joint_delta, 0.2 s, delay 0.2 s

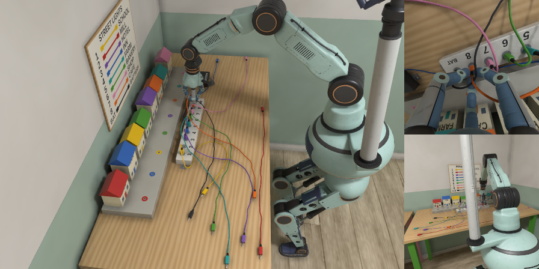R joints 13 38 80 3 51 -54, 551 -129 838, 1 0 -100, 76 64 1, 8, tips 0 -12 147, 11 6 147, -10 6 147. Torso joints 211. Base. Camera 329 1078 1790, 11 -71 -69, -99 -13 -2

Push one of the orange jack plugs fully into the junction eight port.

R500507499500494500495t500503499i497498499m501499499 B500500500
